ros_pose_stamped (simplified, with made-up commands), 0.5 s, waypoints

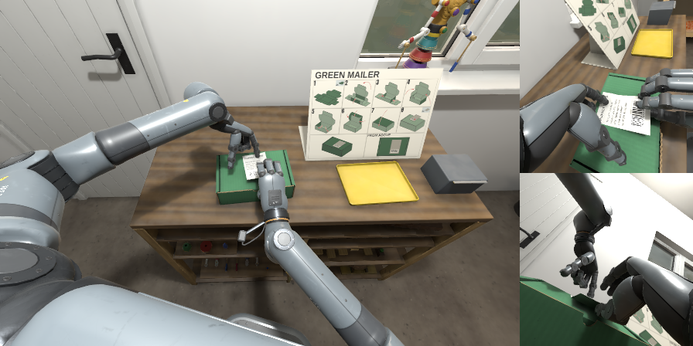R 517 119 886, 82 37 -43, 44 8 90, 26, tips 16 23 123, 25 65 125, 6 64 124, -14 63 121. L 562 190 878, -39 -17 -90, -85 45 28, 63, tips 17 8 123, 28 -99 125, 6 -44 75, -13 -40 67. Base. Head 15 52. Camera 121 19 1405, 60 16 -79, 26 -97 0
right_pose: {position: {x: 0.5168, y: 0.1191, z: 0.8864}, orientation: {x: 0.495, y: 0.687, z: 0.462, w: 0.264}}
right_gripper: {position: 0.0256}
right_thumb: {thumb_x: 0.0162, thumb_y: 0.0226, thumb_z: 0.1233}
right_index: {index_x: 0.0252, index_y: 0.0652, index_z: 0.1251}
right_middle: {middle_x: 0.0056, middle_y: 0.0641, middle_z: 0.1243}
right_ring: {ring_x: -0.0140, ring_y: 0.0634, ring_z: 0.1209}
left_pose: {position: {x: 0.5620, y: 0.1901, z: 0.8782}, orientation: {x: 0.523, y: -0.823, z: -0.032, w: 0.217}}
left_gripper: {position: 0.0625}
left_thumb: {thumb_x: 0.0170, thumb_y: 0.0078, thumb_z: 0.1235}
left_index: {index_x: 0.0283, index_y: -0.0988, index_z: 0.1253}
left_middle: {middle_x: 0.0056, middle_y: -0.0436, middle_z: 0.0747}
left_ring: {ring_x: -0.0131, ring_y: -0.0400, ring_z: 0.0666}
base: {forward: 0.0000, left: 0.0000, turn_left: 0.000}
head: {pan: 0.262, tilt: 0.908}

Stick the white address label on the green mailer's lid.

right_pose: {position: {x: 0.5171, y: 0.1196, z: 0.8860}, orientation: {x: 0.495, y: 0.687, z: 0.462, w: 0.263}}
right_gripper: {position: 0.0251}
right_thumb: {thumb_x: 0.0179, thumb_y: 0.0242, thumb_z: 0.1234}
right_index: {index_x: 0.0250, index_y: 0.0661, index_z: 0.1251}
right_middle: {middle_x: 0.0056, middle_y: 0.0653, middle_z: 0.1243}
right_ring: {ring_x: -0.0142, ring_y: 0.0651, ring_z: 0.1209}
left_pose: {position: {x: 0.5609, y: 0.1907, z: 0.8729}, orientation: {x: 0.524, y: -0.821, z: -0.041, w: 0.221}}
left_gripper: {position: 0.0651}
left_thumb: {thumb_x: 0.0167, thumb_y: 0.0073, thumb_z: 0.1235}
left_index: {index_x: 0.0293, index_y: -0.1032, index_z: 0.1243}
left_middle: {middle_x: 0.0056, middle_y: -0.0436, middle_z: 0.0748}
left_ring: {ring_x: -0.0133, ring_y: -0.0402, ring_z: 0.0662}
base: {forward: -0.0001, left: 0.0000, turn_left: 0.000}
